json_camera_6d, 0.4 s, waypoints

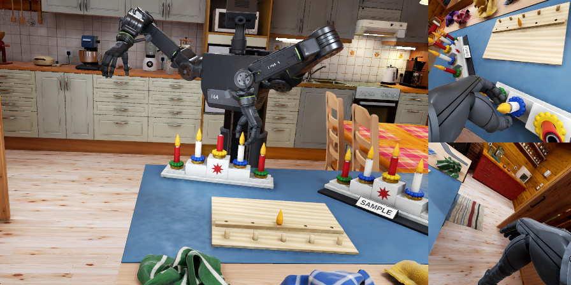R -345 -247 1355, -7 96 27, -42 21 -88, 81, tips 13 -10 103, 18 89 104, 3 90 105, -11 90 102, -24 88 86. L 100 -13 1291, -37 82 44, -74 -55 40, 29, tips 13 -18 104, 20 -60 105, 5 -60 105, -8 -34 55, -18 -33 50. Base. Camera 480, 7 -96 -26
{"right": {"position": [-0.345, -0.247, 1.355], "rotation": [0.904, 0.171, -0.391, -0.422, 0.215, -0.881], "gripper": 0.081, "thumb": [0.013, -0.010, 0.103], "index": [0.018, 0.089, 0.104], "middle": [0.003, 0.090, 0.105], "ring": [-0.011, 0.090, 0.102], "little": [-0.024, 0.088, 0.086]}, "left": {"position": [0.100, -0.013, 1.291], "rotation": [-0.565, 0.181, -0.805, -0.738, -0.546, 0.396], "gripper": 0.029, "thumb": [0.013, -0.018, 0.104], "index": [0.020, -0.060, 0.105], "middle": [0.005, -0.060, 0.105], "ring": [-0.008, -0.034, 0.055], "little": [-0.018, -0.033, 0.050]}, "base": [0.000, 0.000, 0.000]}

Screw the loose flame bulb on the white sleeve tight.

{"right": {"position": [-0.344, -0.247, 1.355], "rotation": [0.904, 0.171, -0.391, -0.422, 0.214, -0.881], "gripper": 0.081, "thumb": [0.013, -0.010, 0.103], "index": [0.018, 0.089, 0.104], "middle": [0.003, 0.090, 0.105], "ring": [-0.011, 0.090, 0.102], "little": [-0.024, 0.088, 0.086]}, "left": {"position": [0.099, -0.012, 1.291], "rotation": [-0.575, 0.180, -0.798, -0.732, -0.548, 0.404], "gripper": 0.026, "thumb": [0.013, -0.021, 0.104], "index": [0.020, -0.057, 0.105], "middle": [0.005, -0.057, 0.105], "ring": [-0.008, -0.034, 0.055], "little": [-0.017, -0.033, 0.050]}, "base": [0.000, 0.000, 0.000]}
